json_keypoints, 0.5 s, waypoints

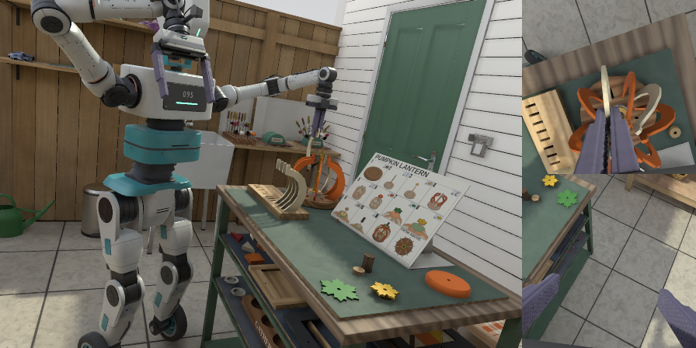R 441 -252 401, 49 -9 -87, -17 -99 0, 128. L 412 513 284, -2 1 -100, 64 77 0, 5. Base. Camera 1191 -903 459, -57 78 -24, 77 61 16
{"right": {"points": [382.3, -241.1, 505.1, 454.0, -178.8, 401.0, 428.9, -324.6, 401.5]}, "left": {"points": [413.5, 511.4, 404.2, 419.6, 522.6, 284.2, 403.7, 503.4, 284.2]}, "base": [0.0, 0.0, 0.000]}

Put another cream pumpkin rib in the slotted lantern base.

{"right": {"points": [382.7, -240.2, 505.3, 453.9, -178.2, 400.5, 428.6, -324.0, 401.7]}, "left": {"points": [427.2, 502.4, 326.2, 432.5, 511.3, 206.3, 422.6, 494.0, 206.2]}}
